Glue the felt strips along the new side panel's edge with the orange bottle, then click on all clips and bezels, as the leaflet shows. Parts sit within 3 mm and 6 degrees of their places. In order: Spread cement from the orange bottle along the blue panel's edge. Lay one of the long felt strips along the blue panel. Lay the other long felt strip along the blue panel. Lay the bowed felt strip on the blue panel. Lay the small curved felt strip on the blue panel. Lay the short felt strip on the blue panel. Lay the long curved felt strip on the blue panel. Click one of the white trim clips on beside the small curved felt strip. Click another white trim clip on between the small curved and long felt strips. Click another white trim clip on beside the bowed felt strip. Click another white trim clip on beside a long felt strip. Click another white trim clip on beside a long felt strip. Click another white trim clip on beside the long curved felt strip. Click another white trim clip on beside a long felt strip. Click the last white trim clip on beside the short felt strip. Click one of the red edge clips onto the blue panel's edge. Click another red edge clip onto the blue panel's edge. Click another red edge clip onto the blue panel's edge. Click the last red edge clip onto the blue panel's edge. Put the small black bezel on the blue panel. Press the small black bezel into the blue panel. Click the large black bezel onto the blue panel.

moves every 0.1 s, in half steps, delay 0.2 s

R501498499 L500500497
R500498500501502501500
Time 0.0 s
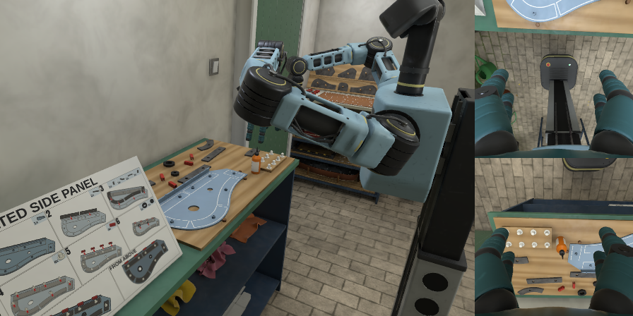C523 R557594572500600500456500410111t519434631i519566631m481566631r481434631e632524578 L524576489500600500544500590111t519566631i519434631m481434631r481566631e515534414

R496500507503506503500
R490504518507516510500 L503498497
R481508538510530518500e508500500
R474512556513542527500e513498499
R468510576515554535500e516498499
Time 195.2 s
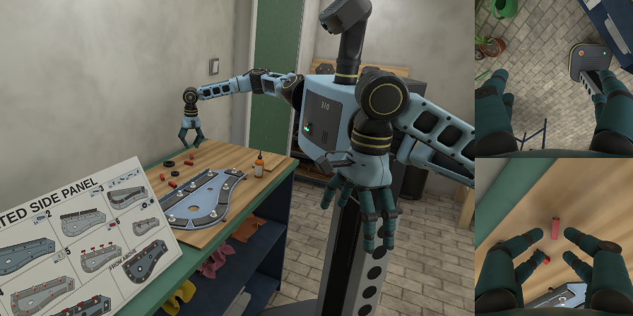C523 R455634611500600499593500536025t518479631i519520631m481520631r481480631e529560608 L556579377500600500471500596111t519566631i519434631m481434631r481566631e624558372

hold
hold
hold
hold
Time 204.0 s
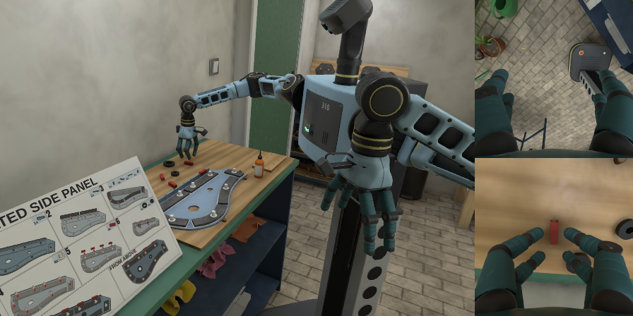C523 R454640593500600500462500407024t519480631i519520631m481520631r481480631e527564607 L556579376500600500471500596111t519566631i519434631m481434631r481566631e624558372

R504530500
Rt500505500m500495500r500504500
R502506498t500505500i500496500m500495500r500504500
Rt500505500m500495500r500504500
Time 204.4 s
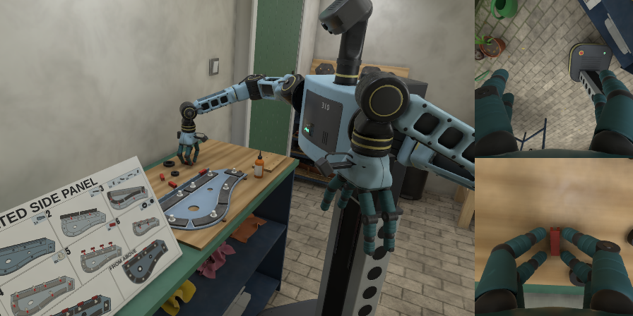C523 R455647593500600500460500408017t519484631i519517631m481516631r481483631e526566606 L556579376500600500471500596111t519566631i519434631m481434631r481566631e624558372

Rt500505500i500496500m500495500r500504500
Rt500505500i500496500m500495500r500504500
Rt500504498i500494498m500493497r500506498
R502500500t500511494i500483492m500482491r500518492
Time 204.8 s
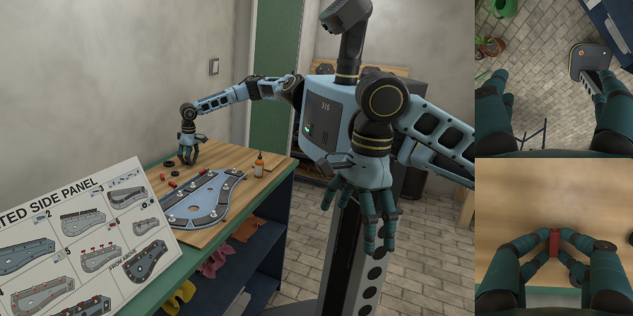C523 R455647593500600500460500408010t519488631i519515631m481512632r481486631e526566606 L556579376500600500471500596111t519566631i519434631m481434631r481566631e624558372

Rt500518490i500472485m500472483r500528484
Rt500519489i500471483m500471481r500530482
Rm500471482
R502496500t500518490
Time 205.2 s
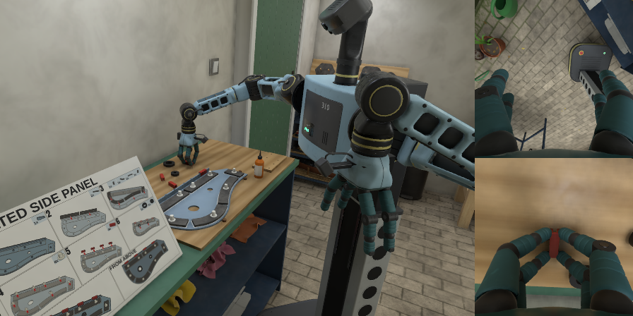C523 R455647593500600500460500408006t519490630i519513630m481510631r481488631e526566606 L556579376500600500471500596111t519566631i519434631m481434631r481566631e624558372

R502486500
R502474498500498500500
R502458488500490500500
R505448472500476500500
